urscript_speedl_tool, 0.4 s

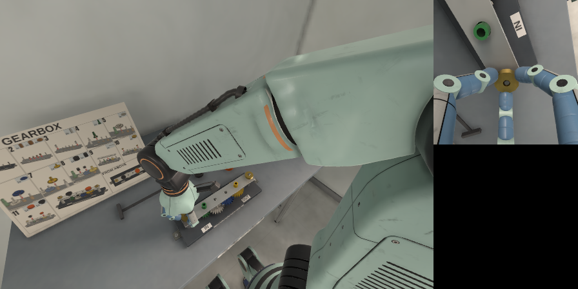R -90 478 204, 2 100 -1, -31 -1 -95, 24, tips 0 -19 146, 18 10 146, -17 10 146. Base. Camera 569, 0 69 72, 100 0 0

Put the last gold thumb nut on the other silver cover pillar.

speedl(in_tool([0.000, 0.000, 0.004, 0.00, 0.00, 0.00]), a=5)
rq_move(240)
set_thumb([0.000, 0.002, 0.000])
set_index([-0.003, -0.002, -0.002])
set_middle([0.004, -0.004, -0.002])
set_base([0.000, 0.000, 0.000])
